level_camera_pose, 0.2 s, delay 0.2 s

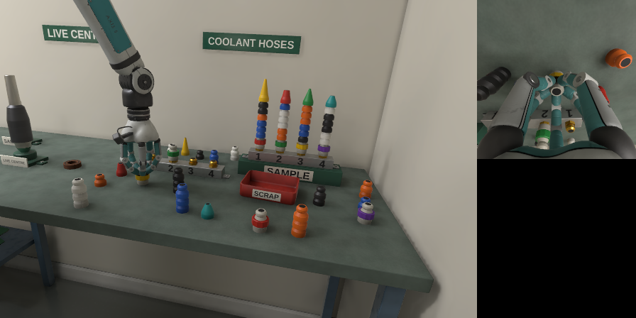R -266 320 776, 0 100 0, -38 0 92, 17, tips 0 -17 147, 16 -6 146, 9 14 146, -10 13 146, -16 -5 145. Base. Camera 1231, 2 33 94, 100 -6 0
R434580444500600500462500592017t500500500i500500500m500500500r500500500l500500500 B500500500

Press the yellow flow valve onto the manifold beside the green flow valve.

R444569453500600500464500593019t500529479i465512471m479470471r523470471l533511472
